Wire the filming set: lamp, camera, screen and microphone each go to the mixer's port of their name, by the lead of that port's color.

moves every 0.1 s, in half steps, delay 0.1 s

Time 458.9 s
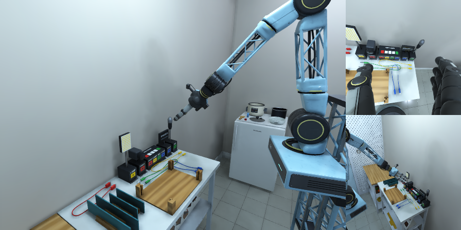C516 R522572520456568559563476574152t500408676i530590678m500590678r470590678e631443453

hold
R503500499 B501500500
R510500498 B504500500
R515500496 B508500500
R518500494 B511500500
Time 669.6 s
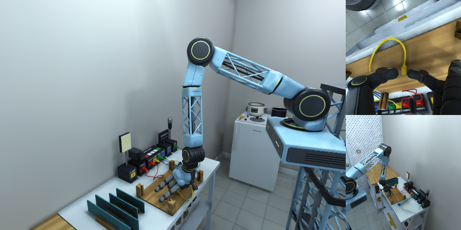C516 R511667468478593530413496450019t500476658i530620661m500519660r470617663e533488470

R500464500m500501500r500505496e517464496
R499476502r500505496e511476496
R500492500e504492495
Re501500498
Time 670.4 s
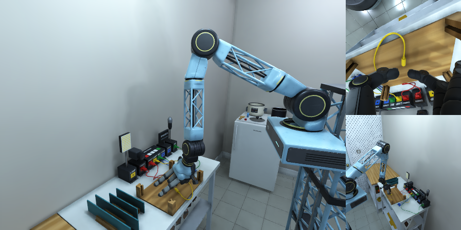C516 R510660468478593531413496450020t500477658i530625657m500521660r470623659e535483469

R500512500499498502500
R499510502
R501510503
R500512500r500503497
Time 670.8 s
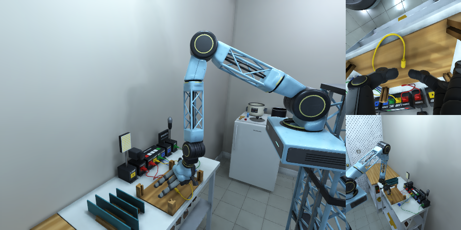C516 R510663468477593530414495450022t500476658i530625657m500522660r470623659e534485471

R500512500
R500510500
R499510502
R499510502499498502500
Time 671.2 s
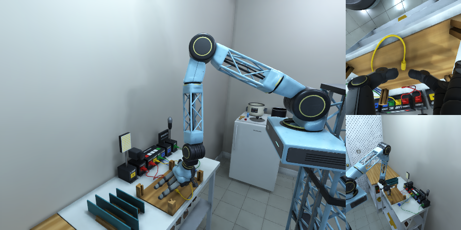C516 R510665468477593530414495450022t500476658i530625657m500522660r470622659e533488471

R499510502
R502510501
R500510500
R500510500
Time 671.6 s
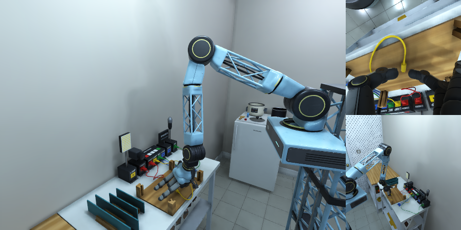C516 R510667469476593530414494449022t500476658i530625657m500522660r470622659e532490473

R500510500
R500510500
R500510500
R500510500
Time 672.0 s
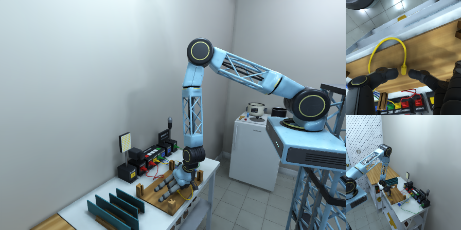C516 R510670468476593530414494449022t500476658i530625657m500522660r470622659e531492473

R500510500
R500508500
R500506500
R500504500
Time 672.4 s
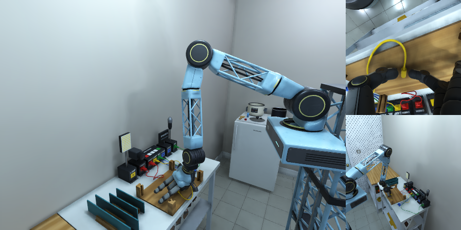C516 R510672468476593530414494449022t500476658i530625657m500522660r470622659e530494473

R500504500
R500506500
R500506500
R502506501
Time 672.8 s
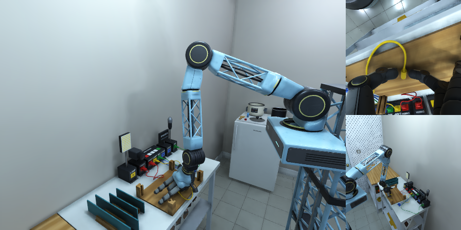C516 R510673468476593530414494449022t500476657i530625657m500522660r470622659e530495473

R500500500
hold
hold
hold
hold
